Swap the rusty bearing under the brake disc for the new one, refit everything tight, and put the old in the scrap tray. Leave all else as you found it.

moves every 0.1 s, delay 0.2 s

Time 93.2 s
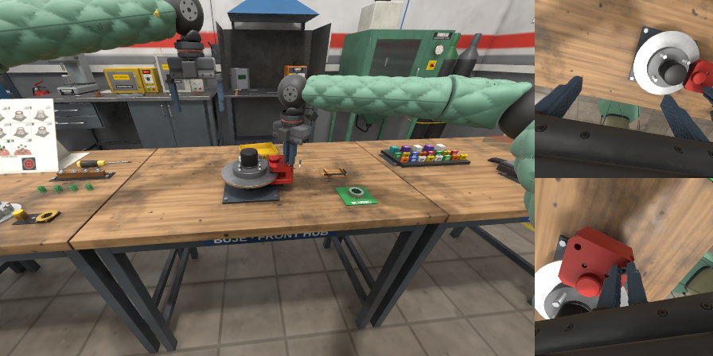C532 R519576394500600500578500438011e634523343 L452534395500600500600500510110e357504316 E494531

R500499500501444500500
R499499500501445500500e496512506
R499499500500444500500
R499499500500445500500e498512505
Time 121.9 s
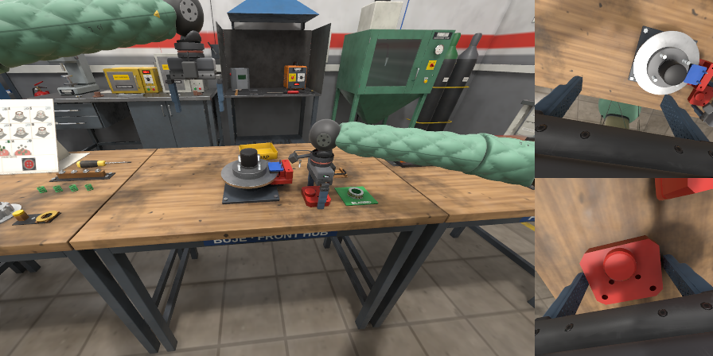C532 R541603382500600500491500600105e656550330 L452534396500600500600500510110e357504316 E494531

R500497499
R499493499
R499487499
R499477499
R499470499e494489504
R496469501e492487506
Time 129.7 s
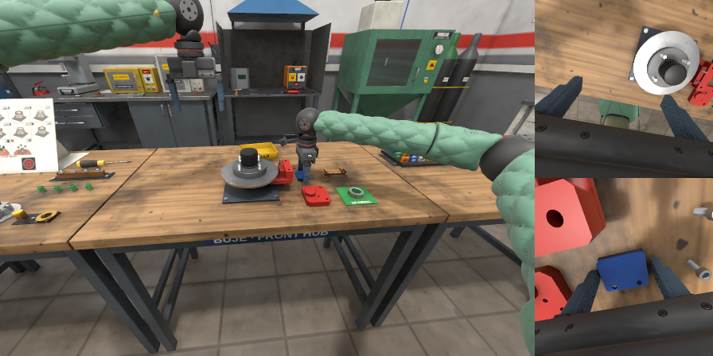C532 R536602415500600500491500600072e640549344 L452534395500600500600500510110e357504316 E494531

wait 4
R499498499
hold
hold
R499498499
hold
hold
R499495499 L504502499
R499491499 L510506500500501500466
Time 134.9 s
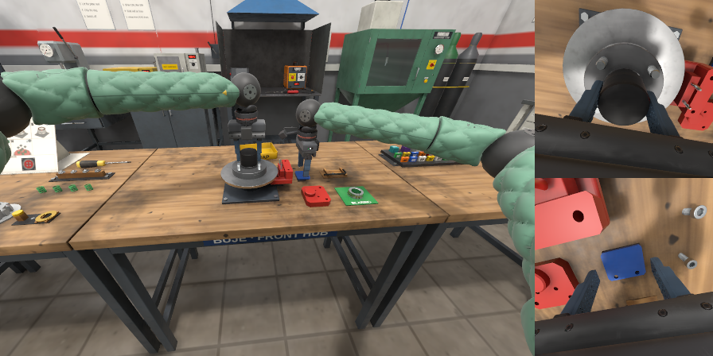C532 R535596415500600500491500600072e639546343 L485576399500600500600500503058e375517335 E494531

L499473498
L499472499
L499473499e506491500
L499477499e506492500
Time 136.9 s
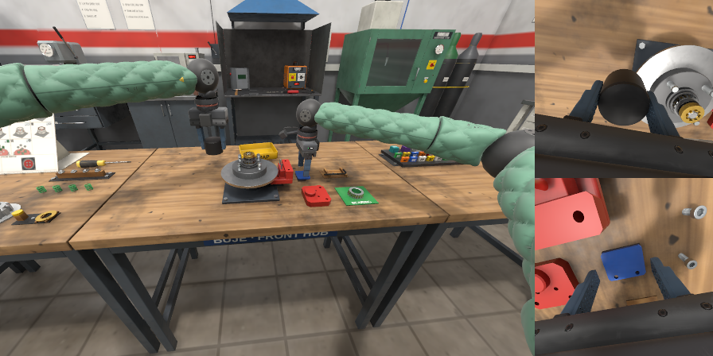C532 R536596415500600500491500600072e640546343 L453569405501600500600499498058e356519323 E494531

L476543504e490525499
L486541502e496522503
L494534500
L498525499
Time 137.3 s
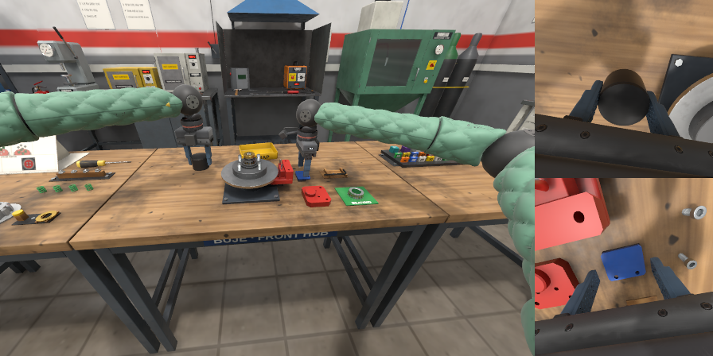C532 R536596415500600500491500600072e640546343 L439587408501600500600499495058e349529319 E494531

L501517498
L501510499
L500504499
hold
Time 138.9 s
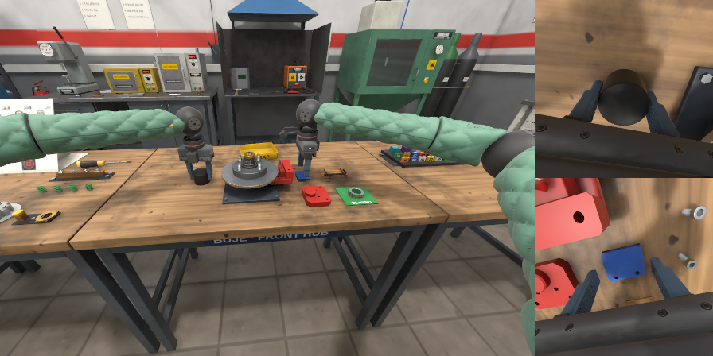C532 R536596415500600500491500600072e640546343 L438600408500600500600500495058e347535320 E494531

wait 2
L500493499
L500486498
L500477499
L500470499e506489503
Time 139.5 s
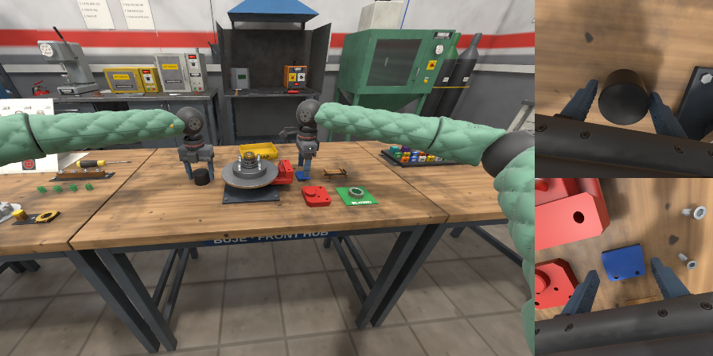C532 R536596415500600500491500600072e640546343 L438600408500600500600500495071e347535320 E494531

L503465498
L508465497500501500482
L519465495
L530466493500502500500
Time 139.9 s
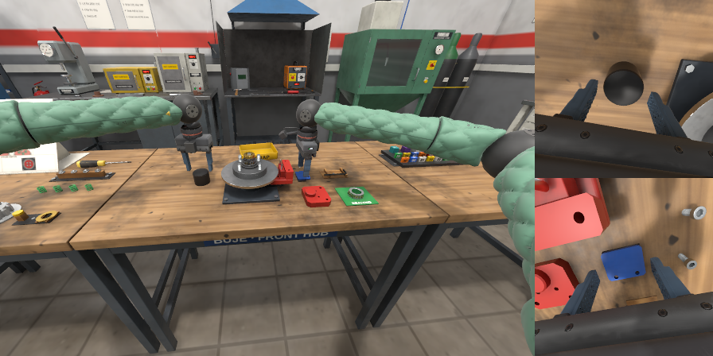C532 R536596415500600500491500600072e640546343 L439589408501600500600499495071e348530319 E494531

L540468492e526484517
L544472491500502500500e529483518
L546475490500503500500
L546478490
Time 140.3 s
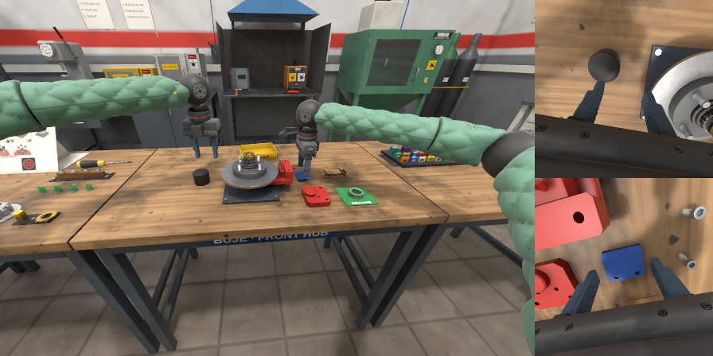C532 R536596415500600500491500600072e640546343 L450575406500600500600500493053e354523322 E494531

L546482490500502500500
L546485490500502500500
L540490491500502500500e530494517
L533494492501502500500
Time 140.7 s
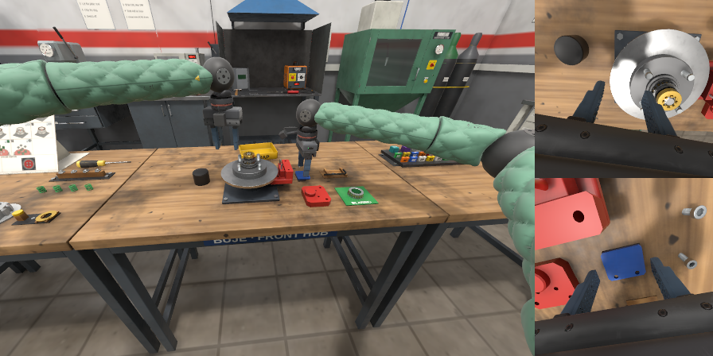C532 R536596415500600500491500600072e640546343 L469566402500600500599500490053e366516329 E494531

L521500494
L512503496500501499500
L504503498
hold
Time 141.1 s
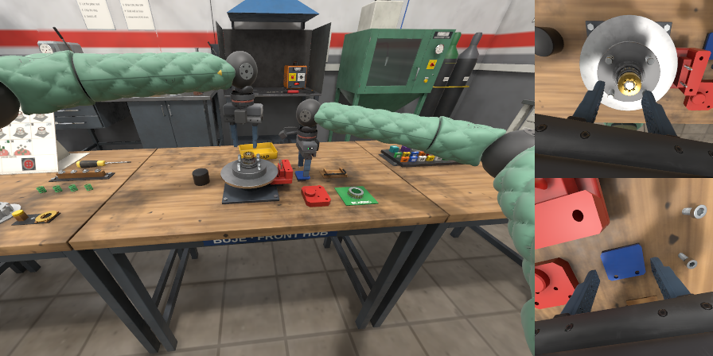C532 R535596415500600500491500600072e639546343 L483564399499600501599501487053e375513334 E494531

L499499499
hold
hold
hold
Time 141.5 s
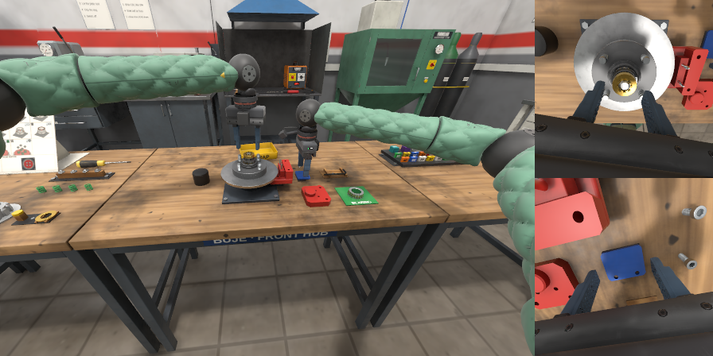C532 R535596415500600500491500600072e640546343 L485565399500600500599500487053e376514334 E494531

hold
L498499499
hold
hold
hold
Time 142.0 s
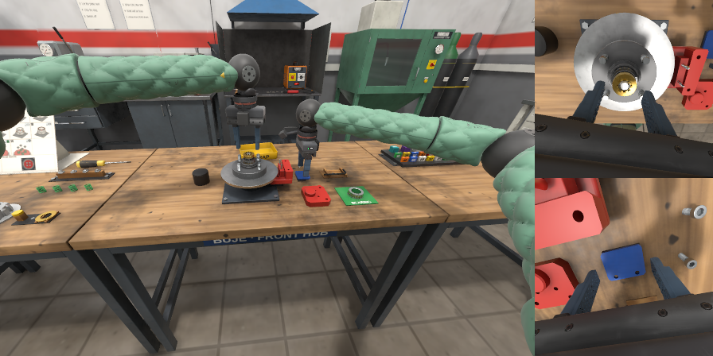C532 R535596415500600500491500600072e640546343 L485565399500600500599500487053e376514334 E494531

L499502498
L500506498
L500510499
L500511499
L499510498
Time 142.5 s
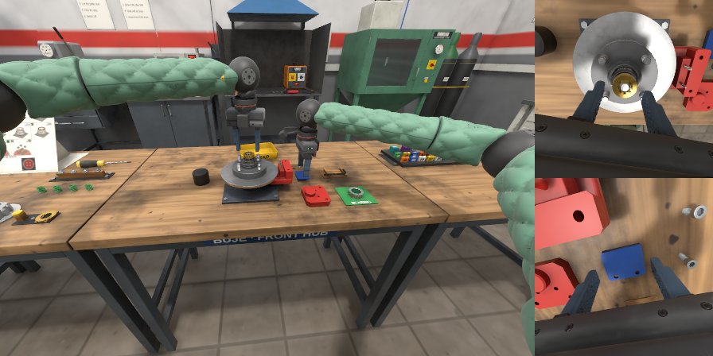C532 R535596415500600500491500600072e640546343 L485567399500600500599500487053e375515334 E494531

L499507498
L499503499
hold
hold
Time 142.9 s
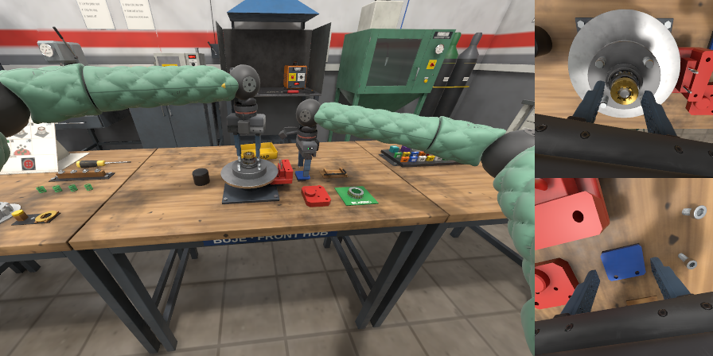C532 R535596415500600500491500600072e640546343 L485571399500600500599500487053e375517335 E494531

L499498499500500500460
L499499499500500500460
L499499499500500500460
L499499499500500500490
L499499499500500500490
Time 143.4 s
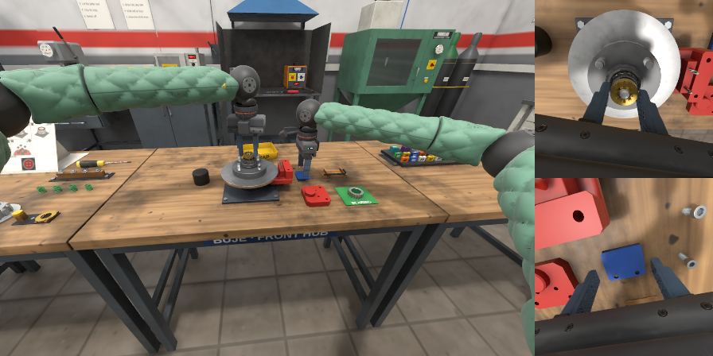C532 R535596415500600500491500600072e640546343 L485571399500600500599500487036e375517335 E494531

L499499499500500500490
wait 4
L500493498
L499487498
L498481498e504494500
L495480498500501500500e503493499
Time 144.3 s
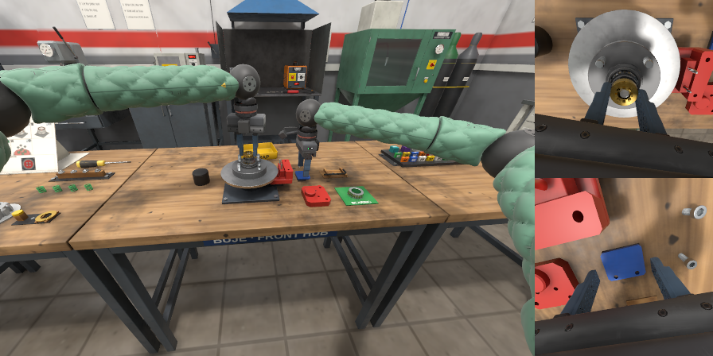C532 R535596415500600500491500600072e640546343 L485570399500600500599500487035e375517335 E494531

L488484495
L478493492500501500500
L468504489500502500500
L461512488500502500500
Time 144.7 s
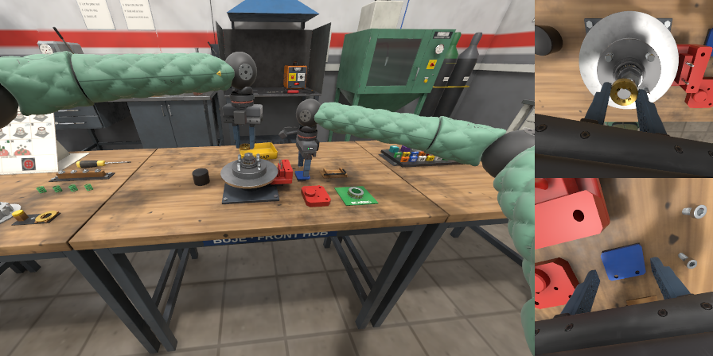C532 R535596415500600500491500600072e639546343 L481564398500600500599500486035e374513333 E494531

L458519486500502500500e468517484
L456524485500502500500e466518481
L458527486500502500500e467521481
L460530487500502500500e471523483
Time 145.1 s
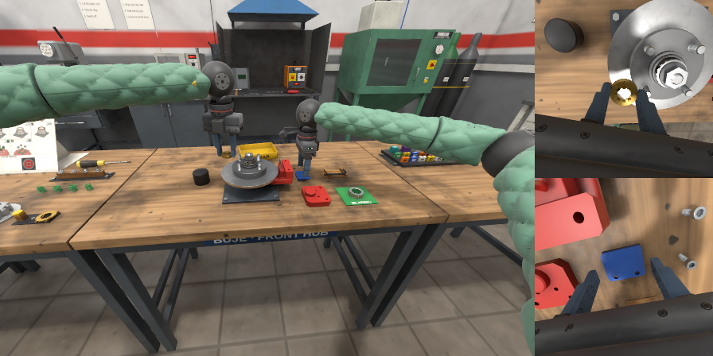C532 R536596415500600500491500600072e640546343 L466570393500600500599500483035e361518326 E494531

L462534488500502500500e473523483
L465536489500502500500
L472537490
L479535492500501500500
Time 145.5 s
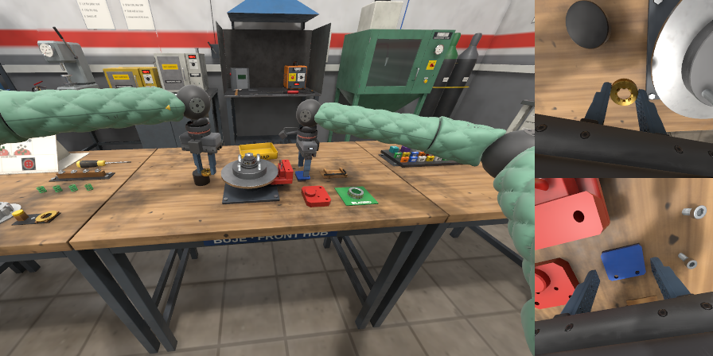C532 R536596415500600500491500600072e640546343 L449584388500600500598500480035e347525317 E494531

L488529495
L495523497
L499516499e502509505
L500510499e503506505
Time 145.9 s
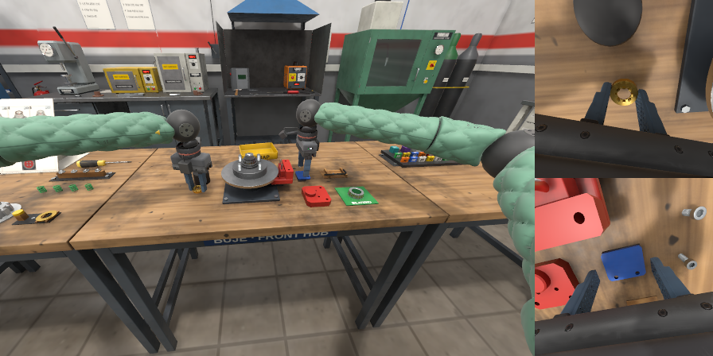C532 R536596415500600500491500600072e640546344 L442598386500600500598500478035e340534311 E494531

L500504499e504503505
hold
hold
hold
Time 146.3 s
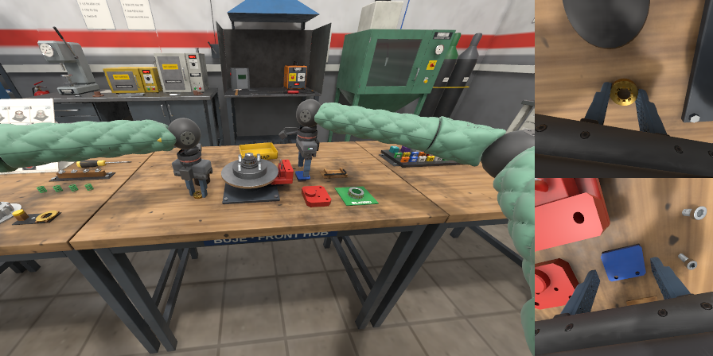C532 R536596415500600500491500600072e640546344 L441603386500600500598500478035e339536312 E494531

hold
hold
L501498499
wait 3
L500499499500500500514
hold
hold
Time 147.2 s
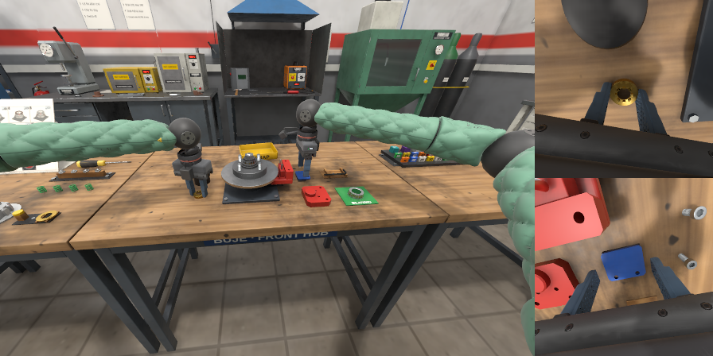C532 R536596415500600500491500600072e640546344 L442603386500600500598500479035e339536312 E494531

hold
L500498499
hold
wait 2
L500493499
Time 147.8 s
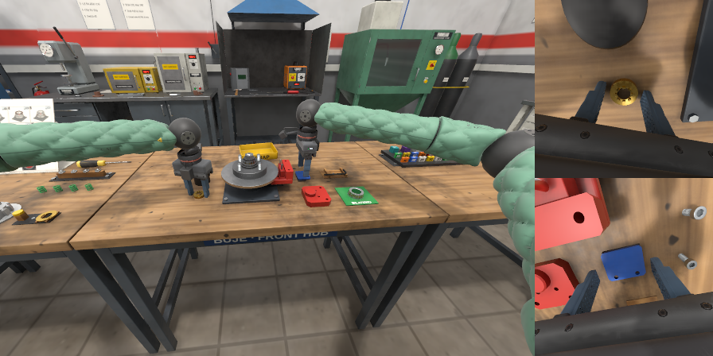C532 R536596415500600500491500600072e640546344 L442603386500600500598500479049e339536312 E494531

L501485499
L502474500
L506465501500499500493
L514458503500497500500e515482511
L523454506500495500500e522477516
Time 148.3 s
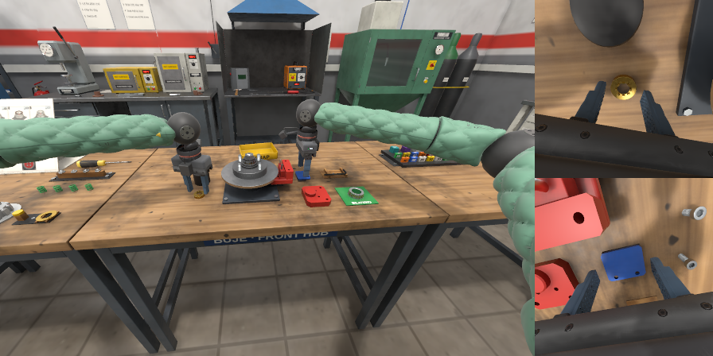C532 R536596415500600500491500600072e640546343 L442597386500600500598500479049e340534312 E494531

L532456509500493500500
L538459511500492500500
L541465512500492500500
L544469513500492500500e541482528
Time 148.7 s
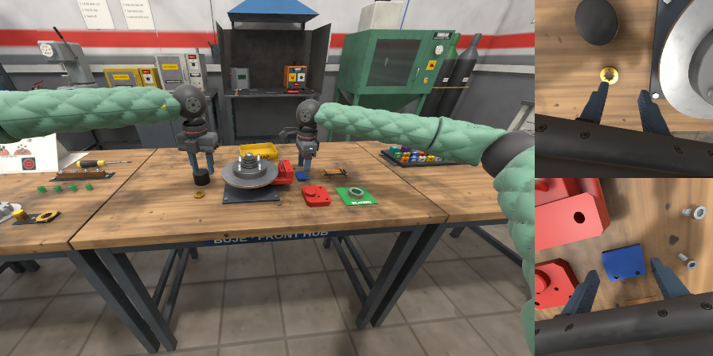C532 R536596415500600500491500600072e640546344 L451579389500600500599500485042e347524316 E494531

L546473513500492500500e544483528
L546477513501491500500e544487527
L541487511501492500500e539494524
L533495510500493500500e534498521
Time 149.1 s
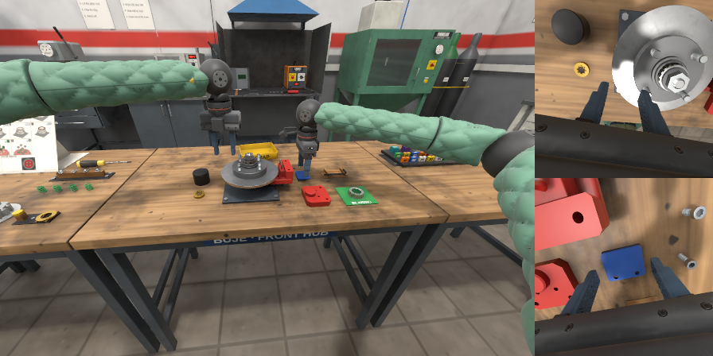C532 R536596415500600500491500600072e640546343 L469566394500600500600500497042e363515326 E494531

L521503506500495499500e522503515
L511506503500497499500
L503505500
hold
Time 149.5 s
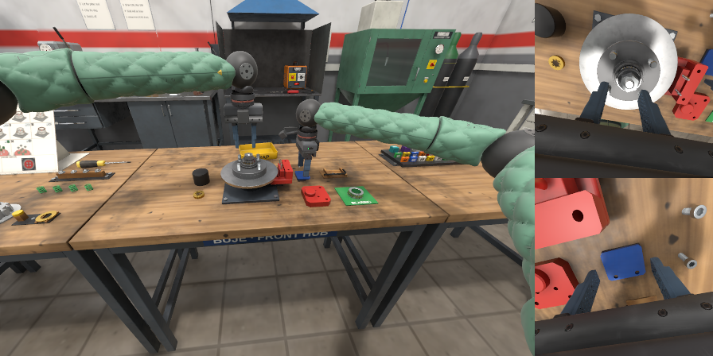C532 R535596415500600500491500600072e639546343 L484564399500600500600500508042e375512333 E494531

L499499498
hold
hold
hold
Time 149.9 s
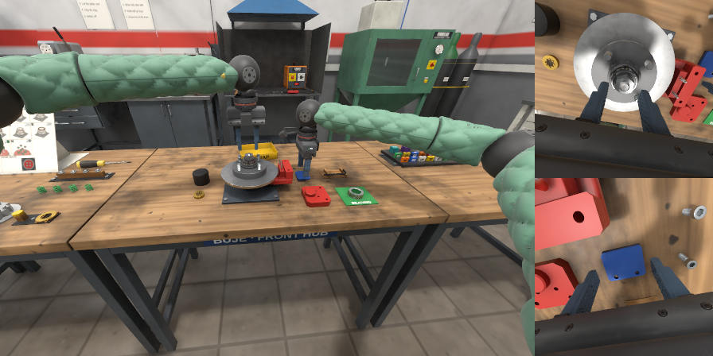C532 R535596415500600500491500600072e640546343 L485566399500600500600500509042e376513334 E494531

L498499499
hold
L498499498
hold
hold
